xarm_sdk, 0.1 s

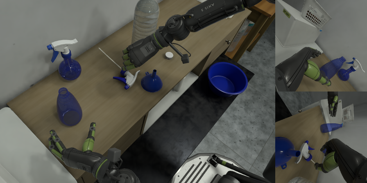R 624 48 92, 56 1 -83, -2 100 0, 31, tips 15 15 124, 16 78 125, 6 44 74, -10 40 66, -21 39 60. L 550 369 115, 82 -50 -27, -52 -85 -1, 96, tips 15 10 124, 21 -104 125, 4 -104 125, -13 -105 122, -28 -103 103. Camera 270 489 762, 31 -46 -83, -74 -67 9
right.set_servo_cartesian([624.3, 48.1, 91.6, -179.8, 34.4, -179.0])
right.set_gripper_position(270)
right.move_thumb(15.1, 15.5, 124.3)
right.move_index(15.5, 78.4, 125.0)
right.move_middle(6.0, 43.6, 74.2)
right.move_ring(-10.0, 40.1, 66.5)
right.move_little(-21.5, 39.2, 60.0)
left.set_servo_cartesian([550.0, 368.8, 115.5, -178.9, -74.5, -32.3])
left.set_gripper_position(850)
left.move_thumb(15.1, 10.3, 123.6)
left.move_index(21.1, -104.2, 124.7)
left.move_middle(4.0, -104.2, 125.3)
left.move_ring(-12.5, -104.9, 121.6)
left.move_little(-28.2, -103.1, 102.9)

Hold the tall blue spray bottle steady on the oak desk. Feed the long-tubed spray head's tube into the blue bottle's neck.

right.set_servo_cartesian([627.7, 47.6, 83.5, -179.9, 34.3, -179.0])
right.move_thumb(15.3, 15.3, 124.3)
right.move_index(15.6, 78.6, 125.0)
right.move_middle(6.0, 43.9, 74.6)
right.move_ring(-10.1, 40.1, 66.9)
right.move_little(-21.3, 39.2, 60.2)
left.set_servo_cartesian([555.8, 364.6, 113.1, -179.0, -74.5, -32.3])
left.move_thumb(15.2, 10.0, 123.7)
left.move_index(21.1, -104.7, 124.7)
left.move_middle(4.0, -104.3, 125.3)
left.move_ring(-12.6, -104.9, 121.5)
left.move_little(-28.2, -103.3, 103.2)
